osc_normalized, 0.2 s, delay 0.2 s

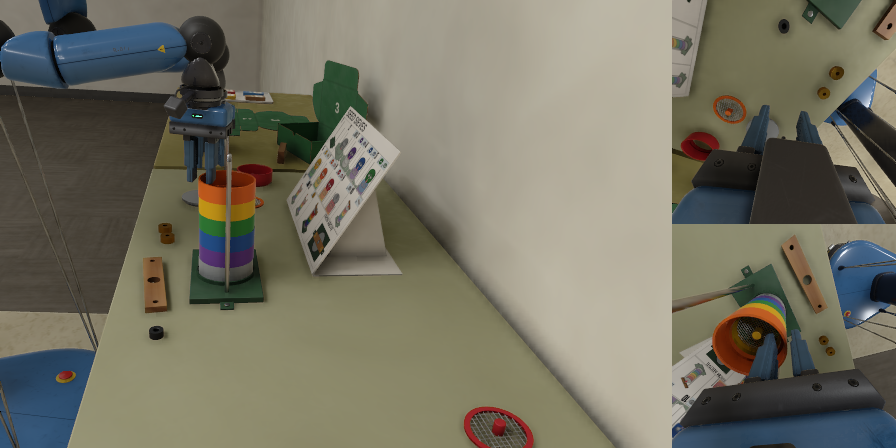R 515 -102 198, 0 0 -100, -100 0 0, 22. L 467 131 151, 0 0 -100, -81 -59 0, 41. Base. Camera 772 -1018 513, -1 92 -38, 99 5 9

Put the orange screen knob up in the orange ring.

[-0.057, -0.192, 0.036, -0.087, -0.002, 0.000, 0.53, 0.073, 0.225, -0.105, 0.000, 0.000, 0.000, 0.10, 0.000, 0.000, 0.000]
